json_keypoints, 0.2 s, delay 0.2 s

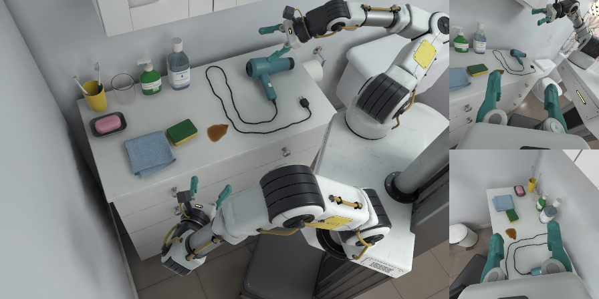R 400 -232 382, 77 30 -56, 56 -75 36, 72. L 395 193 286, 3 -99 -13, -99 -5 13, 72. Camera 269 571 1103, 14 -51 -85, -93 -36 6
{"right": {"points": [307.8, -268.2, 449.7, 374.4, -197.2, 365.9, 425.8, -266.0, 398.8]}, "left": {"points": [391.2, 311.9, 301.1, 349.6, 190.7, 291.7, 440.6, 195.3, 279.4]}}

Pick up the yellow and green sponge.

{"right": {"points": [319.4, -263.9, 439.7, 383.1, -192.2, 354.2, 435.9, -260.6, 385.7]}, "left": {"points": [391.4, 311.7, 301.3, 349.8, 190.4, 292.0, 440.8, 195.0, 279.7]}}
